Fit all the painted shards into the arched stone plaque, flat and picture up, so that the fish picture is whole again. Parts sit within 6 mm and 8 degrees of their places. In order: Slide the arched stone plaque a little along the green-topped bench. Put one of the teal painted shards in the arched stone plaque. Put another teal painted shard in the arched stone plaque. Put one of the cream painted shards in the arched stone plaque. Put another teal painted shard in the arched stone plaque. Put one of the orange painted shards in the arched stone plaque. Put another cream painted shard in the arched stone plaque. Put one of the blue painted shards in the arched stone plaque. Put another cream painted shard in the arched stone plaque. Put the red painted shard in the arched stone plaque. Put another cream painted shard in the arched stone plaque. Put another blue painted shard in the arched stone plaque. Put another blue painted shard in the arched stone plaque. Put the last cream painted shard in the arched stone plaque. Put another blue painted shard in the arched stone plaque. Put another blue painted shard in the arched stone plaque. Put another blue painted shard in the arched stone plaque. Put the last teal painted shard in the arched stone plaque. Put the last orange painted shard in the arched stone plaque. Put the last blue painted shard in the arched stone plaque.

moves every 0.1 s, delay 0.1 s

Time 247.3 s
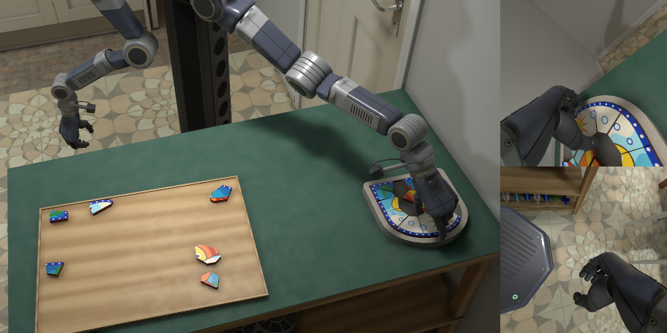C547 R354857620527583550460556428031t515523624i521570625m504570625r488570622l472573609e414762617 L601778466518598508457500590049t515497624i515410625m506456574r490459565l479461559e532730545

L499490501r500501501
L498489501t500496500i500505500
L493488502t500488500i500512500
L484488502500501500500t500488500i500512500
L469491503500502501500t500489500i500512500
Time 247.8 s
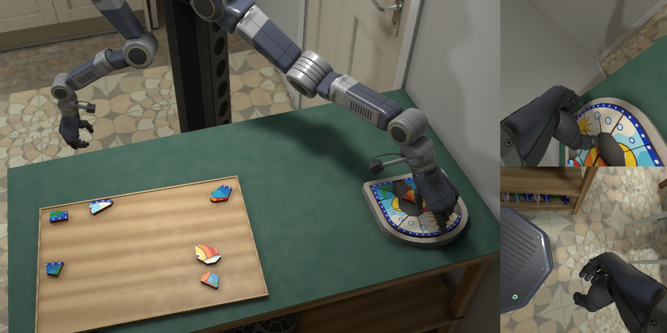C547 R354857620527583550460556428031t515523624i521570625m504570625r488570622l472573609e414762617 L600774466518598508457500590042t515492624i515415625m506456574r490460566l479461560e532731546

L455493504500502501500t500491500i500505500
L445497505500503502500t500498500i500505500
L440498504499503502500t500498500e483528516
L438499504499503502500t500501500i500501500
L437500505500503502500t500495499i500505499m500500499r500500499l500500499
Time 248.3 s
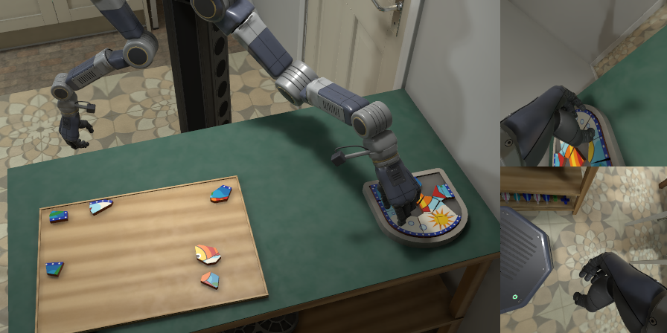C547 R354857620527583550460556428031t515523624i521570625m504570625r488570622l472573609e414762617 L575771467517598506461501592025t515481624i515427625m506456574r490460566l479461560e525745554

L436500504500504502500t500497500i500501500m500500501r499500500l500501500
L437500504500503502500t500497500i500503500m500500501
L437500504500503502500t500501500i500499500r500500501e481514505
L437499504500504503500t500501500i500499500e483512504
L437499504500504502500e482511502
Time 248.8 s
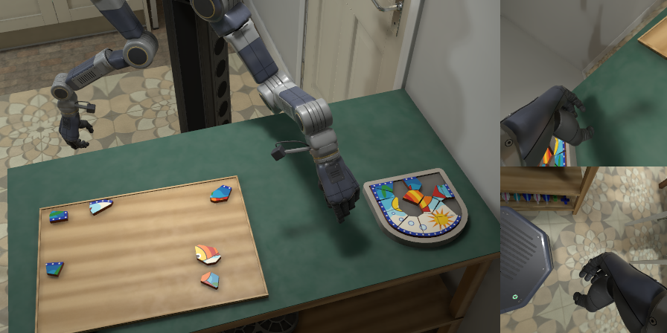C547 R354856620527583550460556428031t515523624i521570625m504570625r488570622l472573609e414762617 L541771469515599504466501594020t515478624i515429625m506456574r490460566l479461560e513757559

L437500504500503502500l500499500e482510501
L437499504500503502500e483508499
L438499505500503502500e484507497
L438499505500503502500e486505495
L438499504500503502500e487503493
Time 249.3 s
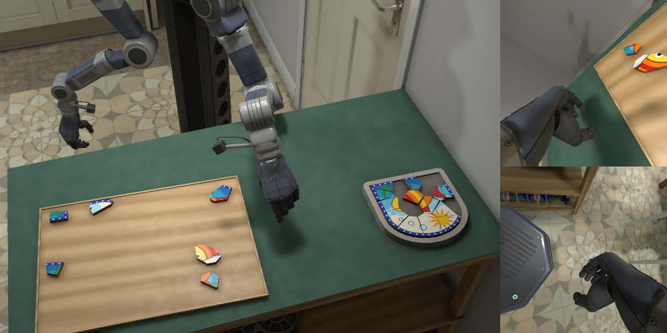C547 R354857620527583550460556428031t515523624i521570625m504570625r488570622l472573609e414762617 L507771471512599503472500596022t515479624i515428625m506456574r490460566l478461560e504762559

L438499504500504502500e488501490
L437500504500504502500e488500488
L438500504500503502500e489498484
L438499504499503502500e488496481
L438499504499503502500e487495478
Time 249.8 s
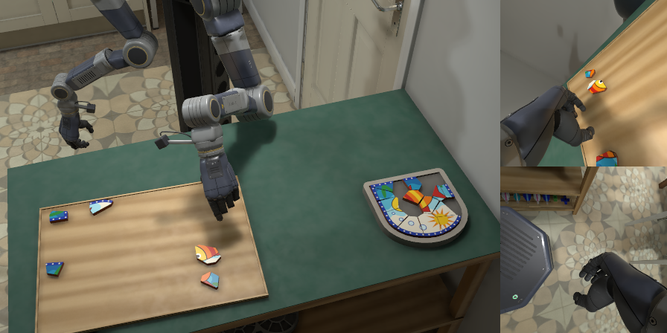C547 R354857620527583549460556428031t515523624i521570625m504570625r488570622l472573609e414762617 L473771472509600502478500598022t515479624i515428625m506456574r490460566l478461560e497762553

L438499505500503502500
L438499504500503502500
L438499504500504502500
L439499504500504502500
L438499504500503502500e472486474
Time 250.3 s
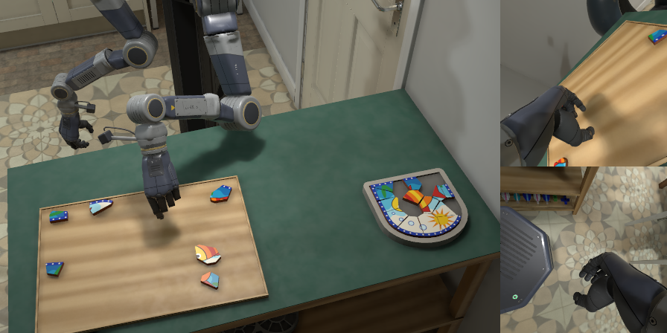C547 R354857620527583550460556428031t515523624i521570625m504570625r488570622l472573609e414762617 L439771474506600501484500599022t515479624i515428625m506456574r490460566l478461560e487758540

L438499505499503502500e469484475
L438500505499503502500
L438501504500503502500
L439501504500504503500
L442502504500504503500
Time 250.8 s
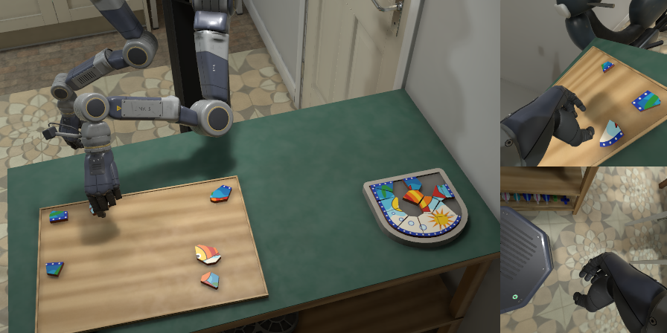C547 R354857620527583549460556428031t515523624i521570625m504570625r488570622l472573609e414762617 L405771476503600501490500599022t515479624i515428625m506456574r490460566l478461560e468750528

L448502504499503502500
L462502503e474485495
L477502503500501501500
L490501501
L497500500
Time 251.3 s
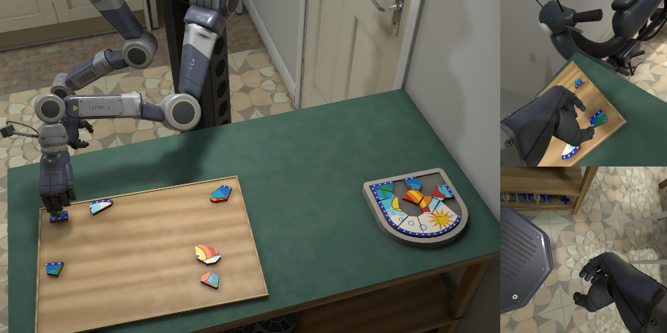C547 R354857620527583549460556428031t515523624i521570625m504570625r488570622l472573609e414762617 L380773477501600500494500600022t515479624i515428625m506456574r490460566l478461560e452742525

hold
L501499501
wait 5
L502500500
hold
hold
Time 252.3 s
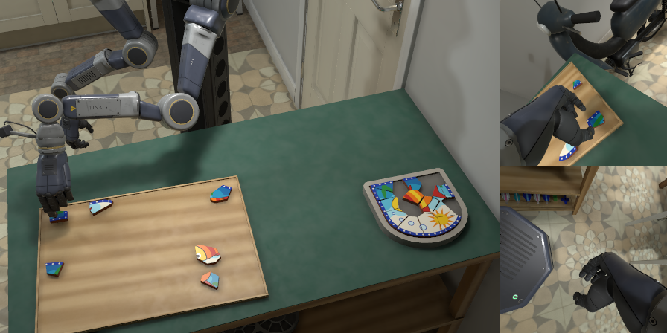C547 R354857620527583549460556428031t515523624i521570625m504570625r488570622l472573609e414762617 L379773477500600500494500600022t515479624i515428625m506456574r490460566l478461560e451742525

hold
L500501501
L499503501
L499505501
L499505501499500501500
L500506501
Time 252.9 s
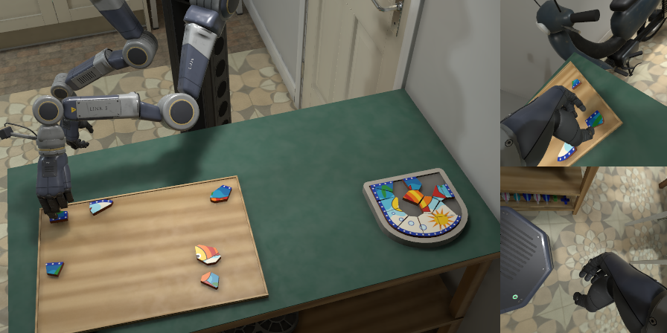C547 R354857620527583549460556428031t515523624i521570625m504570625r488570622l472573609e414762617 L379775477500600500494500600022t515479624i515428625m506456574r490460566l478461560e451742525

L501507501
L501510500
L501513501
L500511501
L500506501t500496500i500504500
